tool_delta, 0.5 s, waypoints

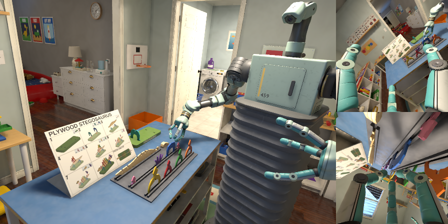R 77 533 1085, -40 64 -66, 85 0 -52, 24, tips 0 -20 146, 17 10 146, -17 10 147. L 316 237 472, -76 7 65, 65 16 74, 142, tips 0 82 147, 71 -41 147, -71 -41 147. Base. Camera 652, 2 32 95, 100 -7 0

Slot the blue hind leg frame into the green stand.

R525501548500500500499t500500500i500500500m501500500 L500500500500500500500
